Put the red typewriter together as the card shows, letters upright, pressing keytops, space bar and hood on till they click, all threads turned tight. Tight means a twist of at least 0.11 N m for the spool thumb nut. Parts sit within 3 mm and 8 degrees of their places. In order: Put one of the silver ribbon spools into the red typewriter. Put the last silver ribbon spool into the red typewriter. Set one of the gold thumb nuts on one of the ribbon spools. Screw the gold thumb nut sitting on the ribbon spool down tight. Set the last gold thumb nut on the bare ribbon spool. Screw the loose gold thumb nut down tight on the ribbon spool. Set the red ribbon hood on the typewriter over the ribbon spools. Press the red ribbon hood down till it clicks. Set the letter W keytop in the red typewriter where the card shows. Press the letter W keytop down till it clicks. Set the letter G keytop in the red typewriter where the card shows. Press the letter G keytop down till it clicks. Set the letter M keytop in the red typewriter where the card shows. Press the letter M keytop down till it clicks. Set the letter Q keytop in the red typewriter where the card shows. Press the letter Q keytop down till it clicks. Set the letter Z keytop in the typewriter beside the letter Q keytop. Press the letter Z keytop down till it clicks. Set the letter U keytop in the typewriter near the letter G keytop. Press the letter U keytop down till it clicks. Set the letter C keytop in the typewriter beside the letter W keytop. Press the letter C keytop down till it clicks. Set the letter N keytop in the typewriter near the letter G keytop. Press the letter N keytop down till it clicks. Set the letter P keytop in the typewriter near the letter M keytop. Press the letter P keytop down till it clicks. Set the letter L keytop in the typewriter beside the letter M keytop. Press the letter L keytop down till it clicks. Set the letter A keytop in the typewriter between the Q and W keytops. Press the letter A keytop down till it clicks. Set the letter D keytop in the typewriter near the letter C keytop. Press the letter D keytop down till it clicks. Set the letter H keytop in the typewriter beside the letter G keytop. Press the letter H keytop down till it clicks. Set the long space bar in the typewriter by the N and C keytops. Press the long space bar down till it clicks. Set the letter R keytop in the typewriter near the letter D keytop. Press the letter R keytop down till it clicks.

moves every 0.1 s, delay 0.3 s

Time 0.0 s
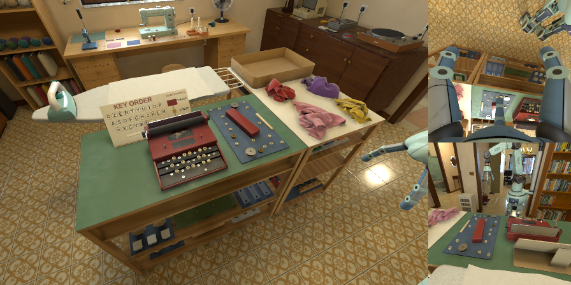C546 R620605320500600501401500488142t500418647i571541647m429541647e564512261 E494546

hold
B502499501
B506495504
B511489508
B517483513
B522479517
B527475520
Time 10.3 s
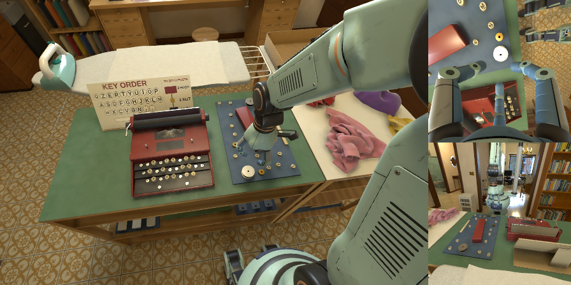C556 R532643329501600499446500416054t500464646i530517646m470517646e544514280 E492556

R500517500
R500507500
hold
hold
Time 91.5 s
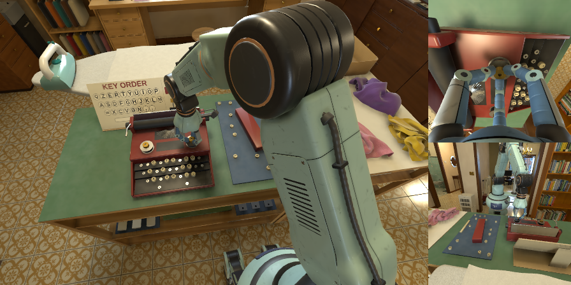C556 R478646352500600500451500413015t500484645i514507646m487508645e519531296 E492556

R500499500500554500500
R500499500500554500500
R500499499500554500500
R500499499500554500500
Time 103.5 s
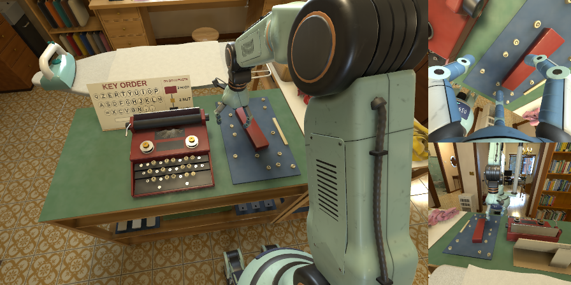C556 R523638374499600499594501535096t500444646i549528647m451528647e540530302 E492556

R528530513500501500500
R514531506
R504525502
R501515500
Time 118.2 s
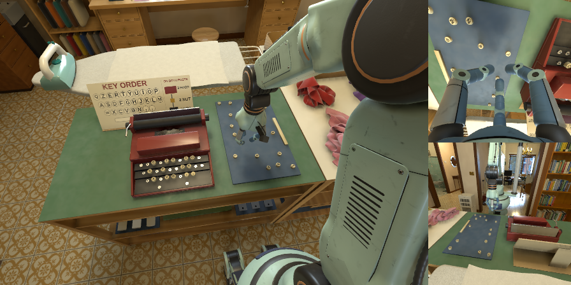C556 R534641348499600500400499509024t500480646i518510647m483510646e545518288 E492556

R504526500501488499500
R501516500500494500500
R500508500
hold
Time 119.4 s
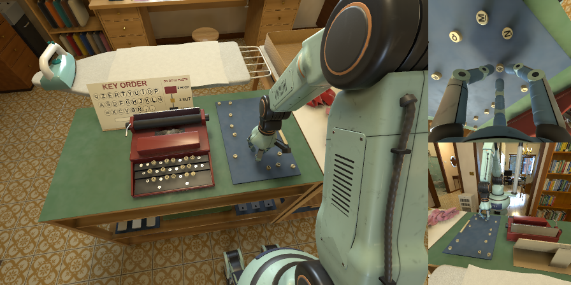C556 R543664347500600500404500472024t500480646i518510647m483510646e547528302 E492556

R500503499
hold
R500501500
hold
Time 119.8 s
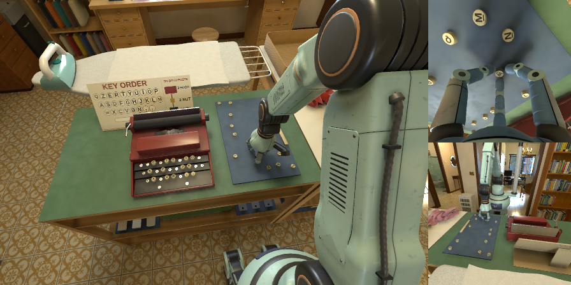C556 R543667347500600500404500471024t500480646i518510647m483510646e547529303 E492556

hold
hold
R500501500
R500502500
hold
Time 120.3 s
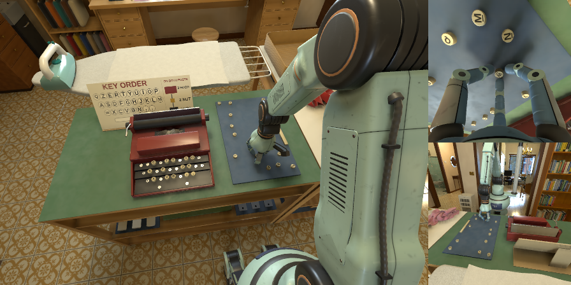C556 R543667347500600500404500471024t500480646i517510647m483510646e547530303 E492556

hold
Rt500499501
hold
R500501500
R500500500
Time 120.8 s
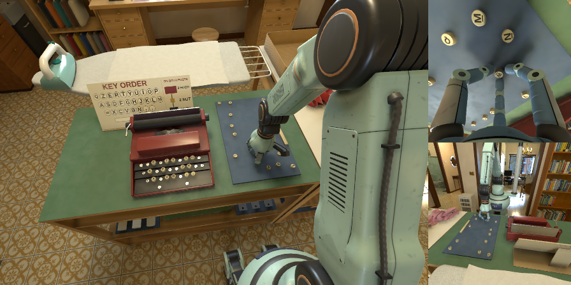C556 R543667347500600500404500471023t500481646i517510646m483510646e546530304 E492556

R500498500
hold
hold
hold
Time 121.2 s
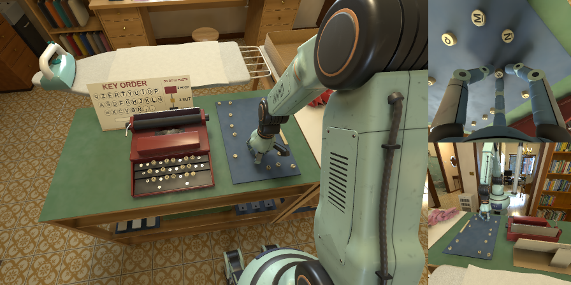C556 R543667347500600500404500471024t500480647i517510647m483510646e547529303 E492556

Rt500506500i496497500m503498501
hold
Rt500506499i495497500m504498500
R500500501500501499500t500506500i495498500m505497500
Rt500506500i495498500m505497500
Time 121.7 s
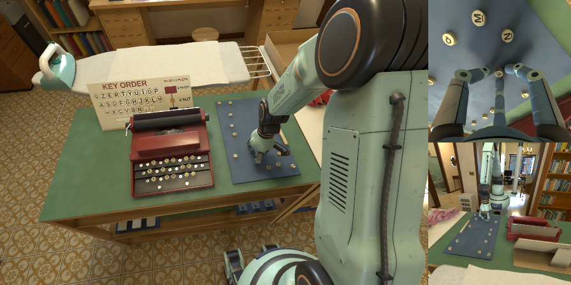C556 R543667347500600500404500471018t500484647i515508647m484509647e547529303 E492556

R500500500500500500500t500501499i497499499m502499499
Rt500501498i497498498m502499498
hold
Ri498498498
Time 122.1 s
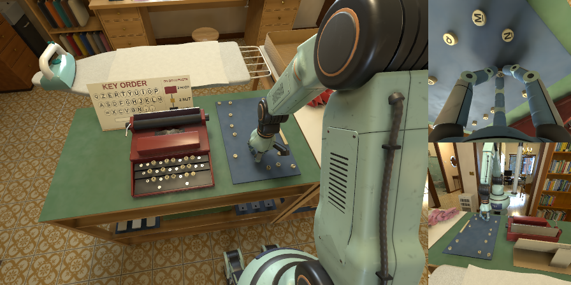C556 R543667347500600500404500472013t500488648i513508648m486508648e546529303 E492556

hold
R500499500
R500497500
R500493500
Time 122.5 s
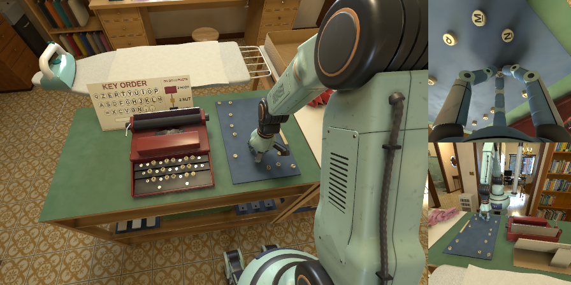C556 R543667347500600500404500472013t500487647i513507647m486508647e546529303 E492556

R499486499500502500500
R497480498500506500500
R490476494501510500500
R482476489501513500500
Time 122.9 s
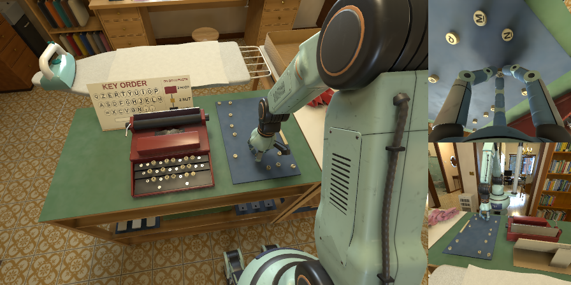C556 R543663347500600500404500473013t500487647i513507647m486508647e547527301 E492556

R475481485501514500500
R471488483500515501500
R468494482500515501500
R467498482500515501500
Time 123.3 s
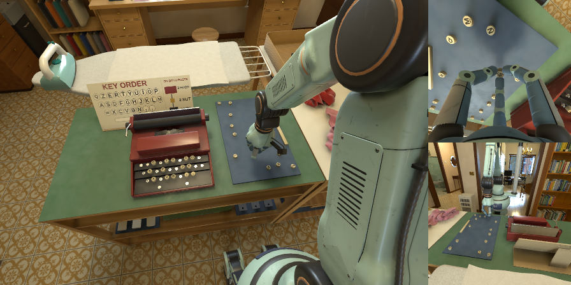C556 R536654342501600502400501491013t500487647i513507647m486508647e544520292 E492556

R466499482500515501500
R466500482500515501500
R467500483501514500500
R466500484501515500500
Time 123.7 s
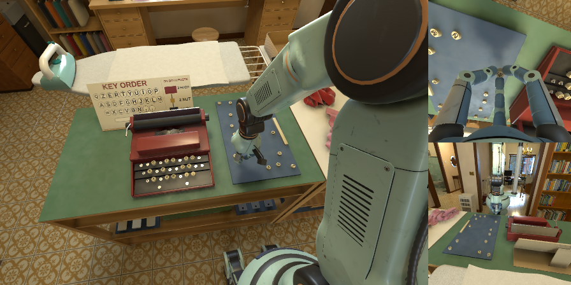C556 R521652334500600502401500514013t500487647i513507647m486508647e539518287 E492556

R465500485500515501500
R465501486500515502500
R465501487501515502500
R464500488501515501500
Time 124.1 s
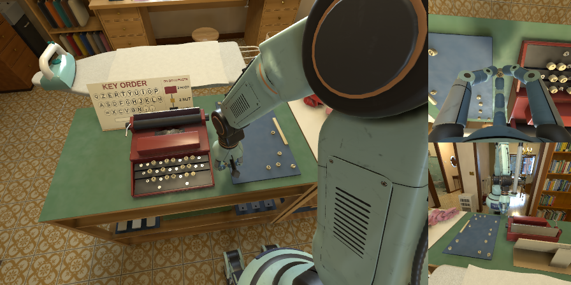C556 R506652327501600503406499535013t500487647i513507647m486508647e533518284 E492556

R463500489500515501500
R463500491500515501500
R464500492500515501500
R463501493500515502500
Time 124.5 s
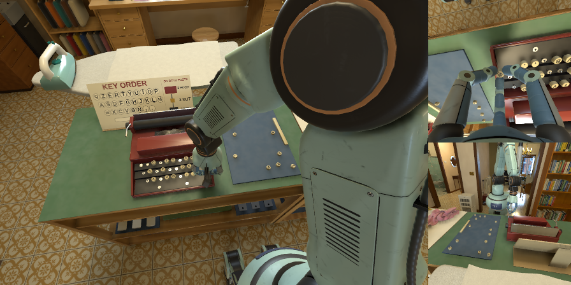C556 R490652321500600504417498556013t500487647i513507647m486508647e525519282 E492556

R462500495501515502500
R463500496501515501500
R463500496501515501500
R463501497500514502500
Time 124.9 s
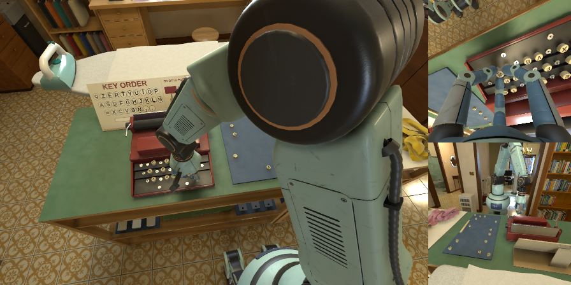C556 R474652318500600505432496573013t500487647i513507647m486508647e517522282 E492556

R463501499500514502500
R462500500501515501500
R463500500501514501500
R465501499501513502500
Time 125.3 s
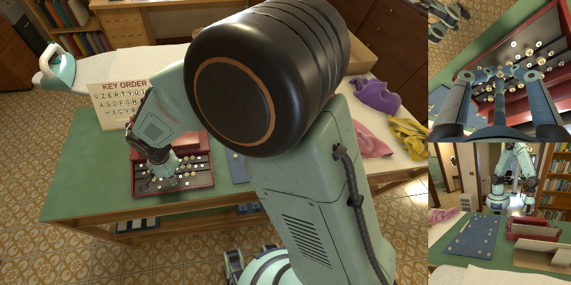C556 R458652316500600506450495586013t500487647i513507647m486508647e508527282 E492556

R470501500501512502500
R477502501500510501500
R486504500500505501500
R495506500500502501500
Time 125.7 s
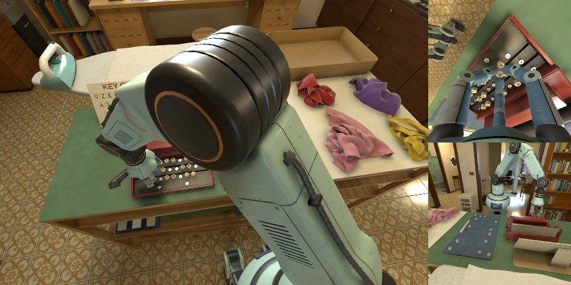C556 R442652316500600507469493595013t500487647i513507647m486508647e500532281 E492556

hold
hold
R500500500
Ri498500499m503498498
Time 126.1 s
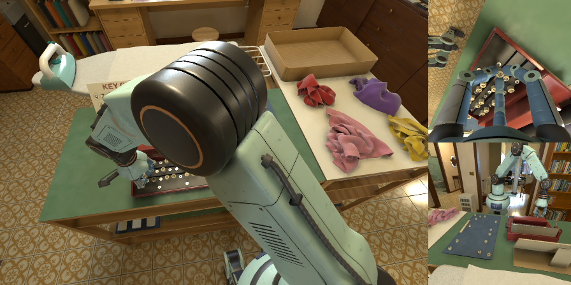C556 R439654316499600507474493596013t500487647i513507647m486508647e498535282 E492556

R500501500
R500506500500497500500
R500510500500493499500
R500511499500493499500
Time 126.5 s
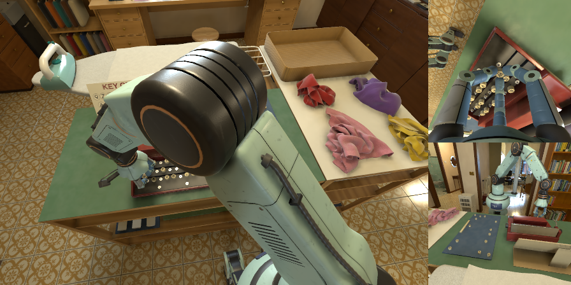C556 R439654316499600507474493596013t500487647i513507647m487508646e498535282 E492556

R500509499501494500500
R501507499500496500500
R501505500500497500500
hold
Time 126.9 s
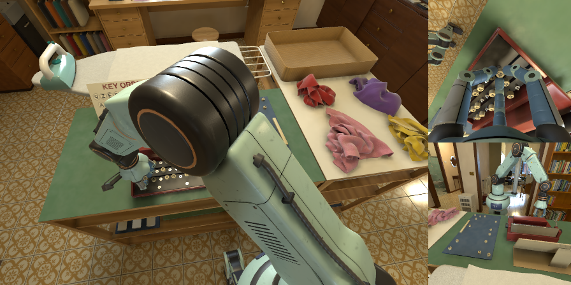C556 R439659316499600507465493593013t500487646i513508647m487508646e496537283 E492556

Ri498498499m502500499
hold
hold
hold
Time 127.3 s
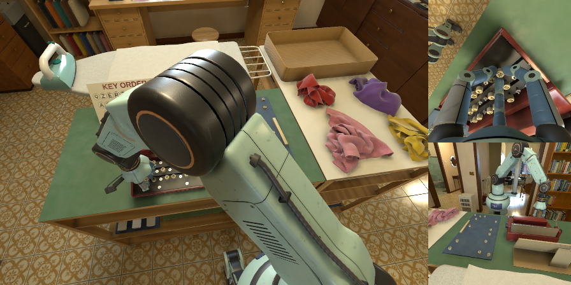C556 R439660316499600507462493592013t500487647i513507647m486507646e495538283 E492556

R499500501
hold
hold
Rm502501500
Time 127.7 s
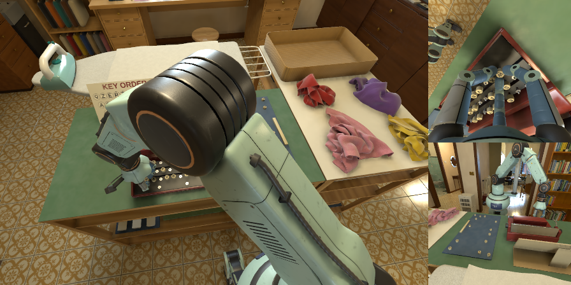C556 R439660316499600507463493592013t500487647i513507646m486507646e495538283 E492556

Rt500501500i499500500m501500500
R500500500t500499500i501501500m499501500
R500499500t500497500i503502500m497502500
R500497500500502500500
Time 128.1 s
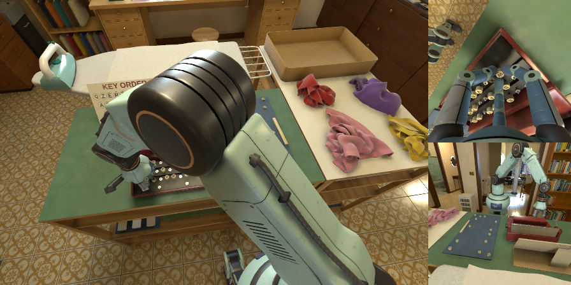C556 R439660316499600507463493592013t500486647i513507647m486507646e495538283 E492556

R500495501500504500500i502501500
R500495501500506500500t500498500m500501500
R500496500500506500500m502500500
R500497500500506501500m501500500
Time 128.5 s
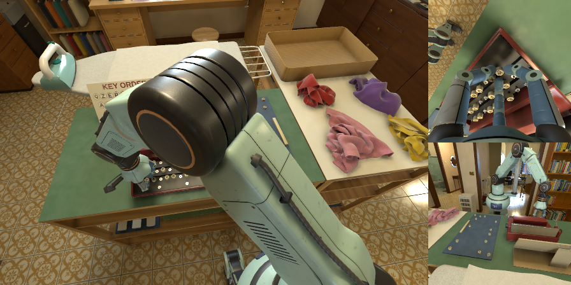C556 R439659316499600507465493593019t500484647i516509647m483508646e496537283 E492556

R501498500500505501500
R501499500500503500500
hold
hold
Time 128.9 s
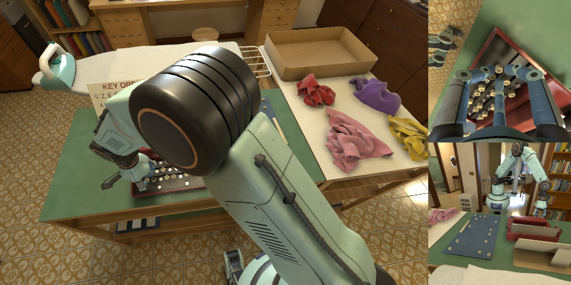C556 R439657316499600507474492596020t500482647i516509647m484508646e497536282 E492556

hold
R500501500498504500500t500505500i496498500m503499501
R500502500497508500500
R500502501497510500500t500505500i496498500m504498500
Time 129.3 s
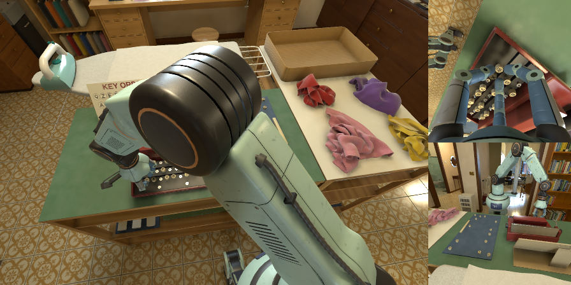C556 R439657316499600508475493596020t500482647i516509647m484508646e497536282 E492556

R500502501497510500500t500504499i496498498m505497498
R500502500497509500500t500510495i487493493m513492493
R500502500497509500500t500504498i495497498m505498498
R500502500498506500500t500497501i502501502m498501502
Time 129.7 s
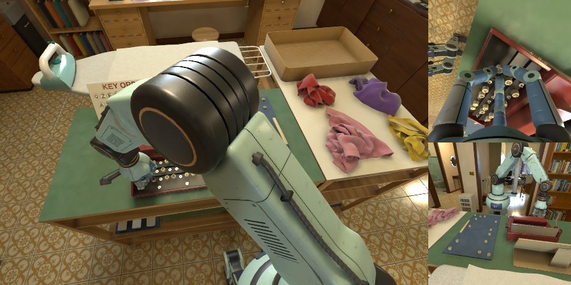C556 R439658316500600503488497599010t500488647i511507646m488507646e496538284 E492556

R500502501t500496502
R500502501
R500502500
Ri503502502m497502502
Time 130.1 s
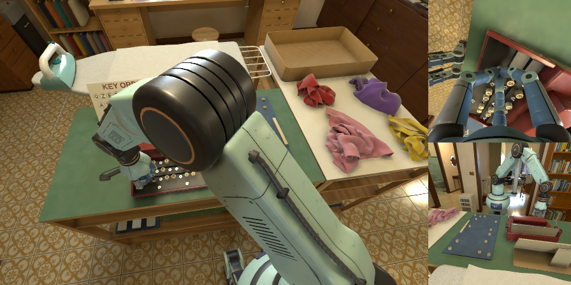C556 R439659316500600500497500600004t500489646i508505645m492505645e496539285 E492556

hold
Ri504502502
Rm496503502
Ri505502502
Rm495503502
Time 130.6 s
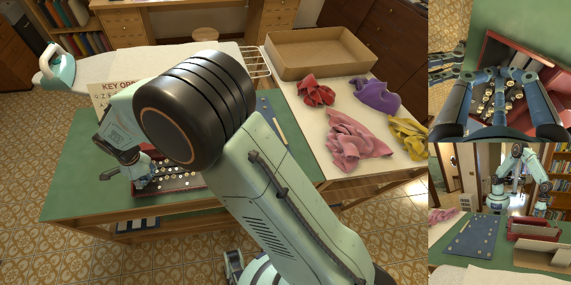C556 R439659316500600500497500600005t500488646i508505646m492505646e496539285 E492556

Ri505502503
R500501500m500499500
hold
Ri505502502m502499499
